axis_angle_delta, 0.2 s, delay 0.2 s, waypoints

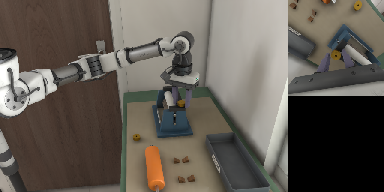R 784 62 149, 1 0 -100, -62 79 -1, 38. Base. Camera 463 -614 583, 22 85 -48, 96 -28 -5

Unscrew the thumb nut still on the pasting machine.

position: -0.1 0.0 0.0; rotation: 0.01 0.00 -1.00 50.5
base: 0.0 0.0 0.0
